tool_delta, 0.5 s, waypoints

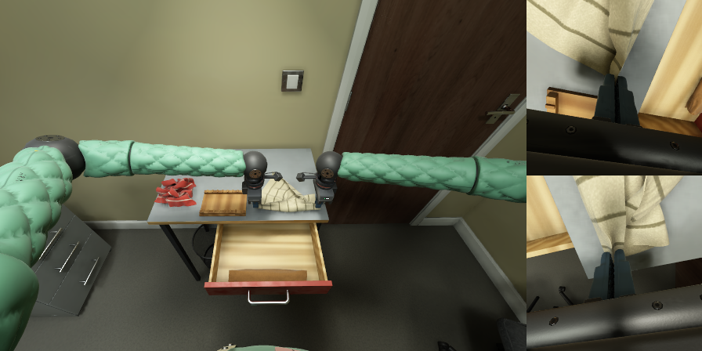R 212 684 499, 0 100 0, -1 0 100, 3. L -30 683 499, 1 100 0, 0 0 -100, 2. Base. Head 0 46. Camera 1517, 0 72 69, 100 0 0

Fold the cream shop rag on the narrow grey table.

R500500500500500500499 L516481480500499500499 B500500500
